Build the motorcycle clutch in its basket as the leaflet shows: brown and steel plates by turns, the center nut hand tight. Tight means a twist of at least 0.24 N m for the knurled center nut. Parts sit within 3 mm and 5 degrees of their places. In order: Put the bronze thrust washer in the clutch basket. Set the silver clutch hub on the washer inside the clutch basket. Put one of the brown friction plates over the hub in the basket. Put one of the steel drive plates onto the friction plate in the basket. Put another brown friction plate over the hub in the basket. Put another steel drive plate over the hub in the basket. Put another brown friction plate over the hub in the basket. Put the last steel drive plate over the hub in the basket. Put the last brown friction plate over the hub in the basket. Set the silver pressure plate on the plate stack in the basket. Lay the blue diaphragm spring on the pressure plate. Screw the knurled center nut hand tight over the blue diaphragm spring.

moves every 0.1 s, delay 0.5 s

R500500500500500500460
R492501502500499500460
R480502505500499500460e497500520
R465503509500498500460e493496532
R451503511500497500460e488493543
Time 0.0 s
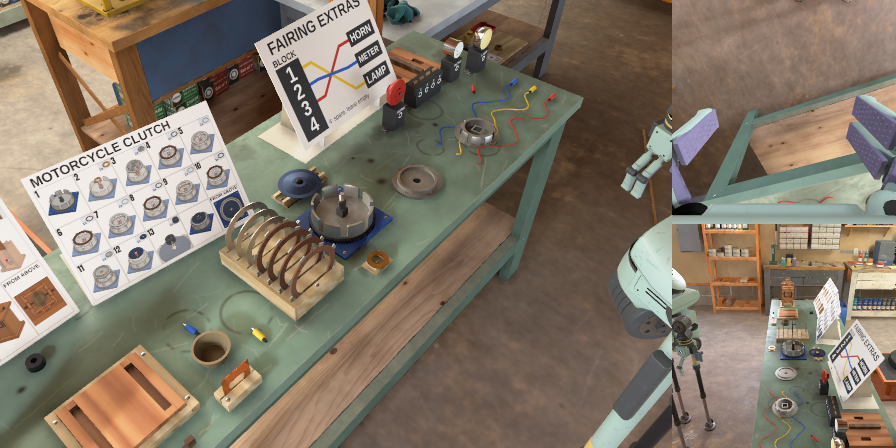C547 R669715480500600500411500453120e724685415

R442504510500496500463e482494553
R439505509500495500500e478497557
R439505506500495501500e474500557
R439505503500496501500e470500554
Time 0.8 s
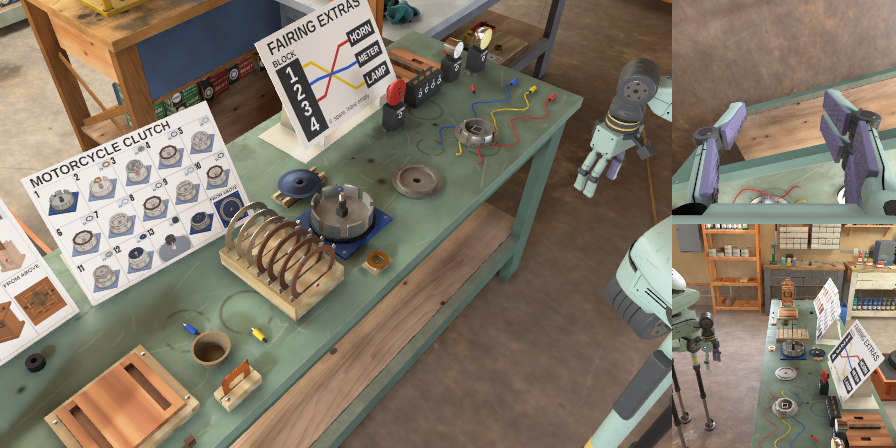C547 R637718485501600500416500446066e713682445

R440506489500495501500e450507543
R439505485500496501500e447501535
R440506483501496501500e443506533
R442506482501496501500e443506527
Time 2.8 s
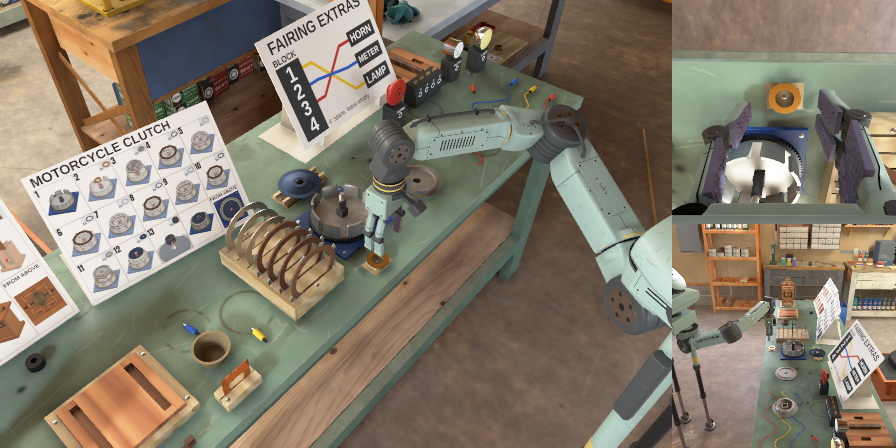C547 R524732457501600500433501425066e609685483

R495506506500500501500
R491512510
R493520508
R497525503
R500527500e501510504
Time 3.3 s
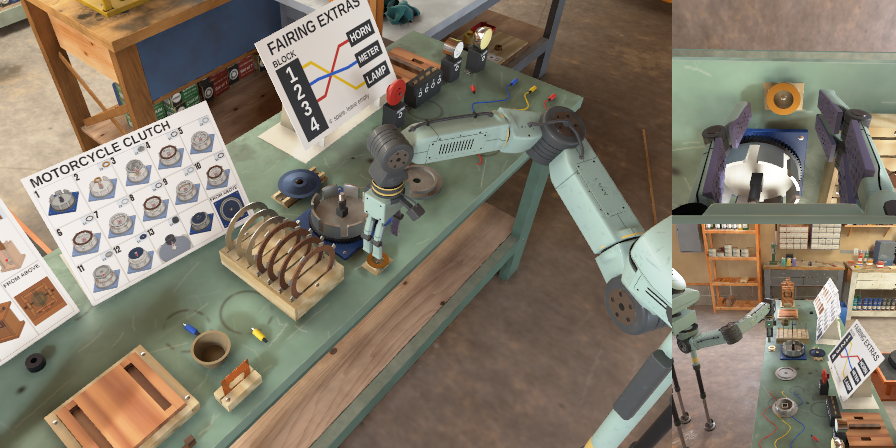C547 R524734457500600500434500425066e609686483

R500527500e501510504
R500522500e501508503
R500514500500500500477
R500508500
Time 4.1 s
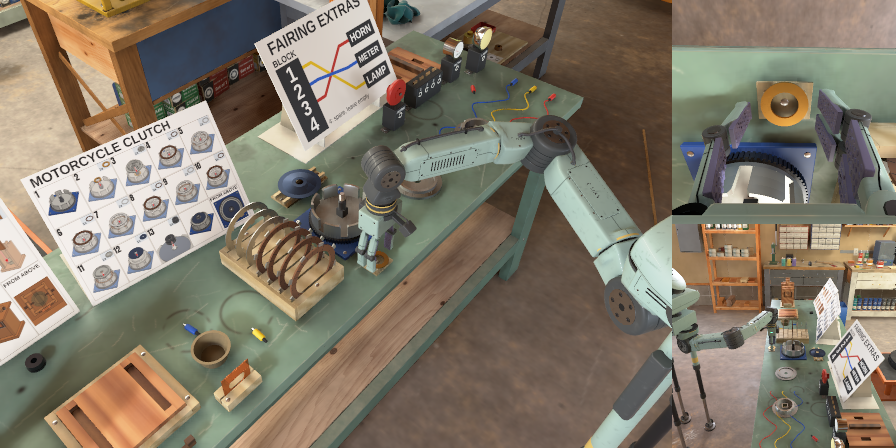C547 R521750460500600500433500425066e608694486

R500500500
R500500500500500500494
hold
hold
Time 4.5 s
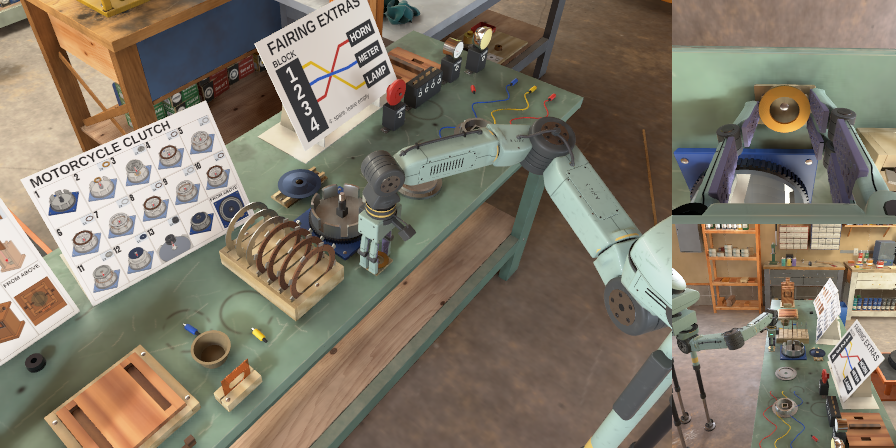C547 R521751460500600500433500425048e608694486

R500488500
R499475501
R496462505
R492456509e494481490
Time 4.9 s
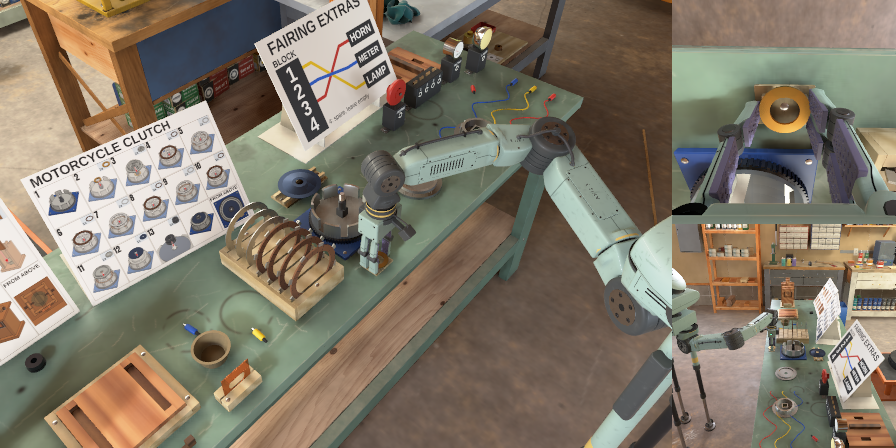C547 R521751460500600500433500425047e608694486

R489450513e491479487
R489452513e489481486
R492464511e490486488
R494475508500500500500e493490491
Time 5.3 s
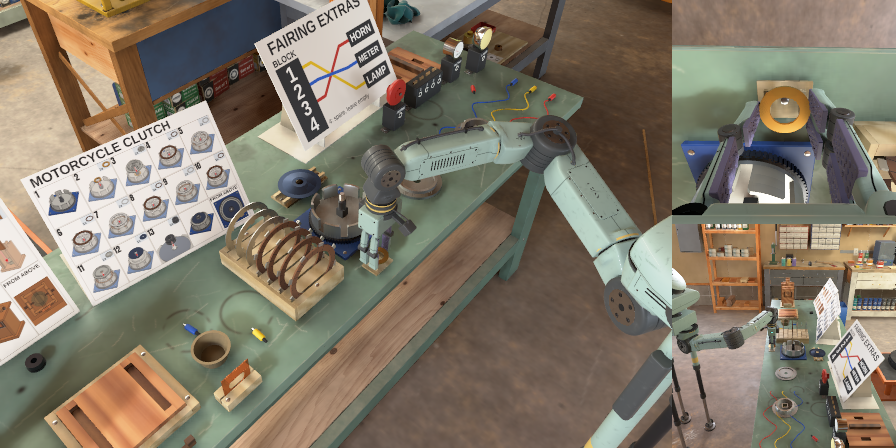C547 R521744461500600500434500425047e607691484

R497487504
hold
hold
hold
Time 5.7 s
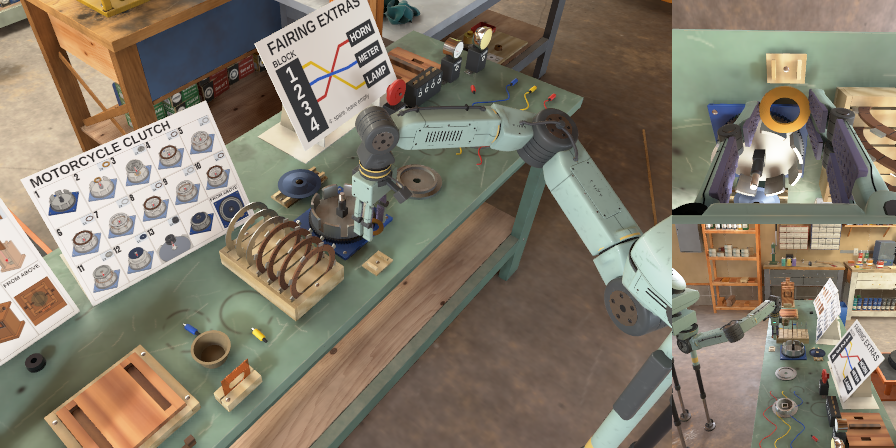C547 R517724466500600500433500425047e603683479

hold
B502505497
B506512491
B511521483
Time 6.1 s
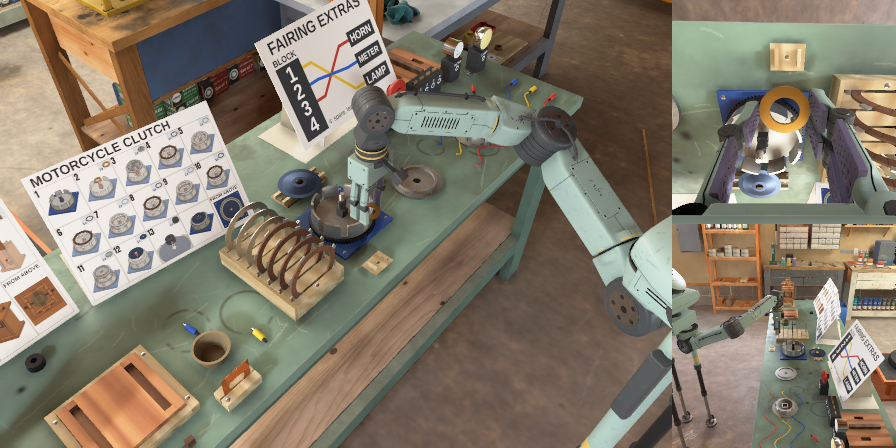C547 R516719467500600500434500425047e602682478

B515528478
B518534474
B520537472
B520537471
B519536472
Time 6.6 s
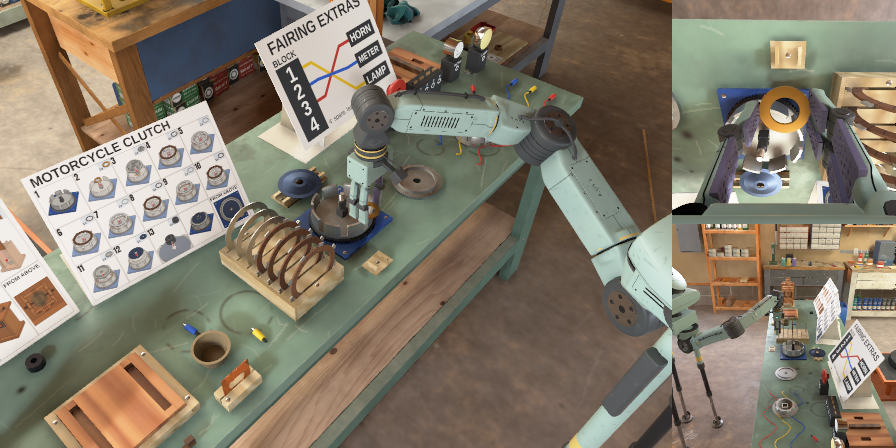C547 R514719470500600500432500426047e600682479

B517532475
B513524481
B509517486
B504508493
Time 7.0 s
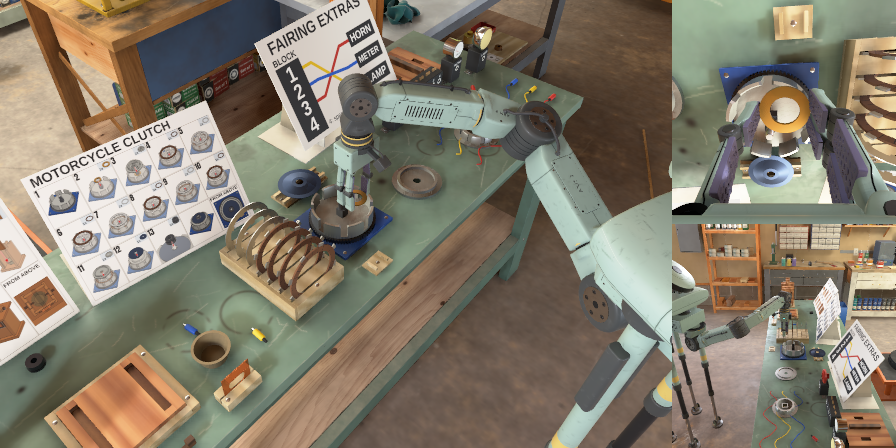C547 R507720481500600500427500432047e593682485

hold
hold
hold
hold
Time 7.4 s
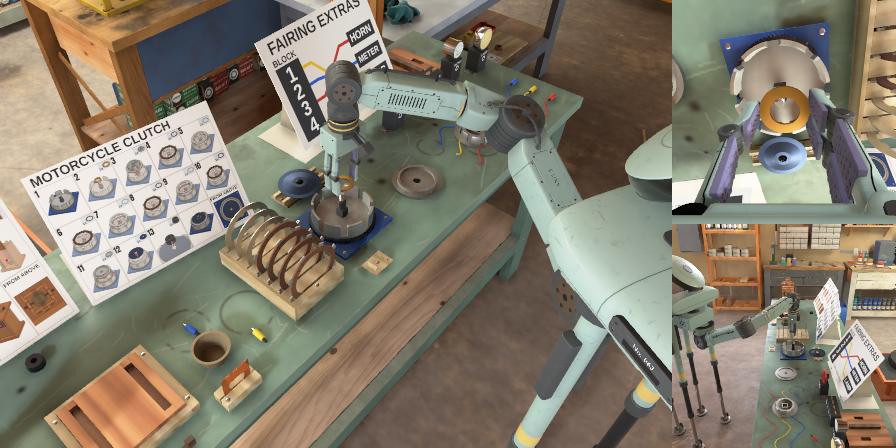C547 R502720492500600500422500437047e589682489

hold
R500509500498500499500
R500519501496500499500
R500525501496500498500
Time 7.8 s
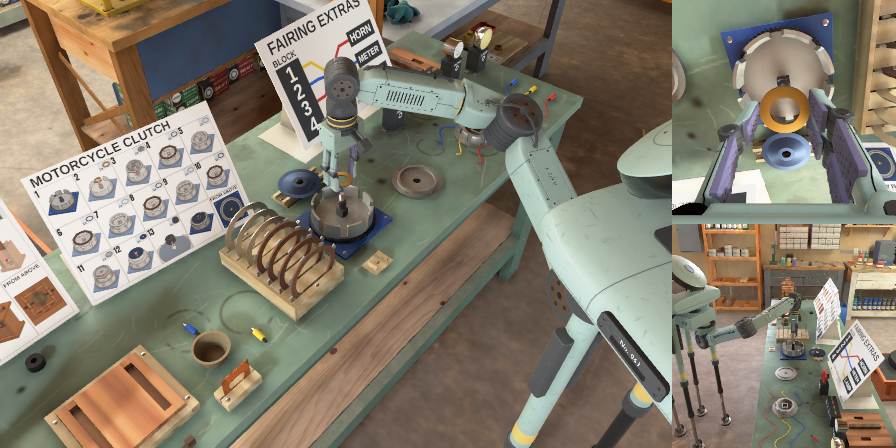C547 R502719493500600500422500438047e589682489

R500525501497500499500
R500525500498500499500e501511505
R500524500e503509504
R500523500e503509504
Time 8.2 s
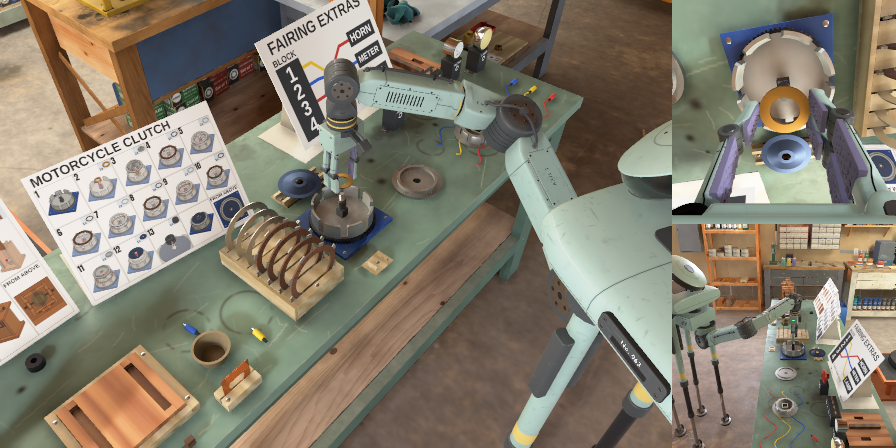C547 R501723493501600497422499438047e588685490

R500523500
R500521500
R500518500
R500515500
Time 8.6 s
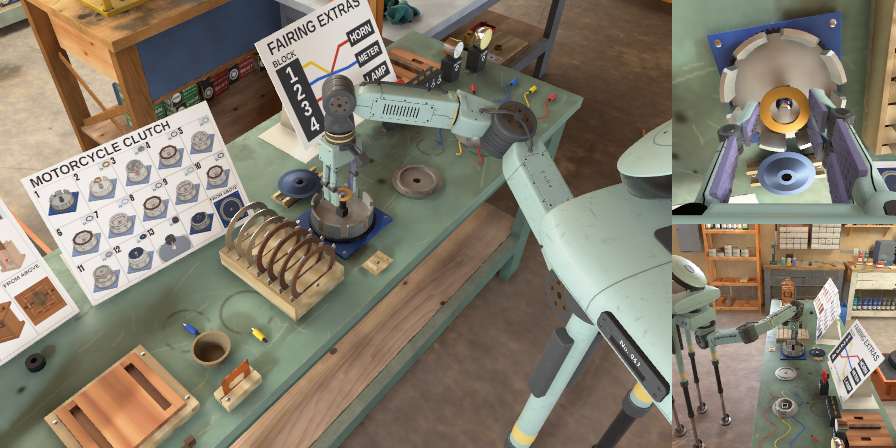C547 R501734494502600494422498438047e589690493

R500511501500500500510
R500507500
R501503500
hold
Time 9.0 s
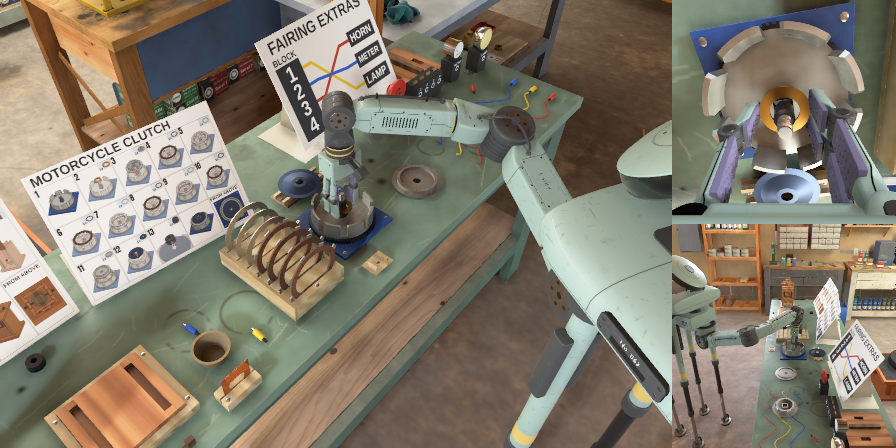C547 R501743494502600494422498438047e589694494

R500501500
hold
hold
hold
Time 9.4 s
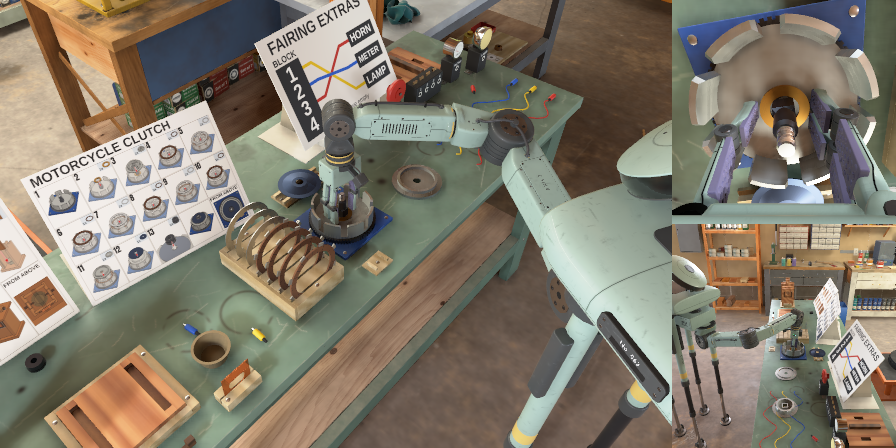C547 R501746494502600494422498438057e590696495

hold
R500487500e501490497
R500471500500500501540
R502455501500500501540
R506452505500500500540
R521468519500501500540e516486499
R538490534501503500540e535493506
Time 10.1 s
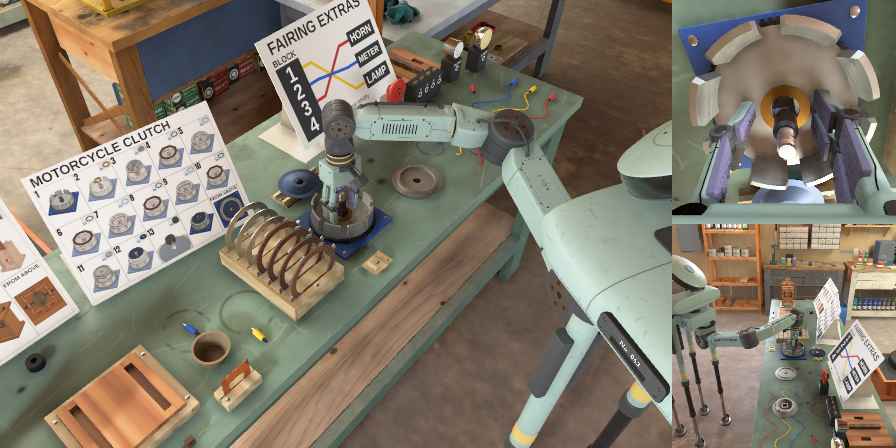C547 R501745494503600494422498438057e590694494

R548505543501503500537e544502510
R549508543500503500500e544506509
R549509543500503500500e542506507
R548508542501503500500e539506504
